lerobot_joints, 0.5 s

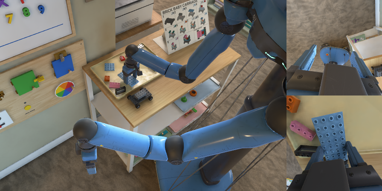R joints 36 8 88 0 -96 18, 408 -455 56, 0 0 -100, -81 -59 0, 63. L joints -11 40 75 0 -115 11, 636 110 261, 0 0 -100, 0 -100 0, 94. Torso joints 736. Base. Camera 568 489 1155, -16 -59 -79, -98 15 8
{"right_j1.pos": 36.3, "right_j2.pos": 7.7, "right_j3.pos": 88.0, "right_j4.pos": 0.2, "right_j5.pos": -95.6, "right_j6.pos": 17.6, "right_grip.pos": 67, "left_j1.pos": -10.7, "left_j2.pos": 39.9, "left_j3.pos": 74.8, "left_j4.pos": 0.0, "left_j5.pos": -114.8, "left_j6.pos": 10.7, "left_grip.pos": 100, "t1.pos": 735.8, "forward.pos": 0.0, "left.pos": 0.0, "turn_left.pos": 0.0}

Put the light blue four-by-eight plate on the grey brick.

{"right_j1.pos": 35.2, "right_j2.pos": -0.3, "right_j3.pos": 101.4, "right_j4.pos": 0.1, "right_j5.pos": -101.4, "right_j6.pos": -30.7, "right_grip.pos": 57, "left_j1.pos": -10.7, "left_j2.pos": 39.9, "left_j3.pos": 74.8, "left_j4.pos": 0.0, "left_j5.pos": -114.7, "left_j6.pos": 10.7, "left_grip.pos": 100, "t1.pos": 735.8, "forward.pos": -0.1, "left.pos": -0.1, "turn_left.pos": 0.0}
